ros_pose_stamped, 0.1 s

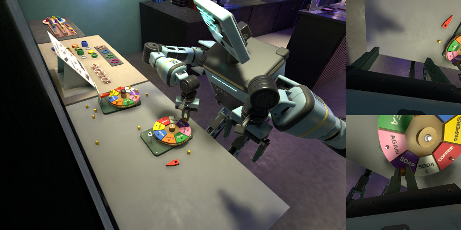R 384 -31 76, 0 0 -100, 71 -70 1, 14. L 457 329 265, 0 0 -100, 0 -100 0, 110. Base. Camera 892 523 740, -46 -60 -65, -82 58 5
right_pose: {position: {x: 0.3835, y: -0.0314, z: 0.0757}, orientation: {x: 0.923, y: 0.384, z: 0.001, w: 0.002}}
right_gripper: {position: 0.0137}
left_pose: {position: {x: 0.4572, y: 0.3286, z: 0.2654}, orientation: {x: 1.000, y: 0.000, z: 0.000, w: 0.000}}
left_gripper: {position: 0.1100}
base: {forward: 0.0000, left: 0.0000, turn_left: 0.000}

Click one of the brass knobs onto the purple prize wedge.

right_pose: {position: {x: 0.3832, y: -0.0324, z: 0.0687}, orientation: {x: 0.923, y: 0.384, z: 0.001, w: 0.002}}
right_gripper: {position: 0.0063}
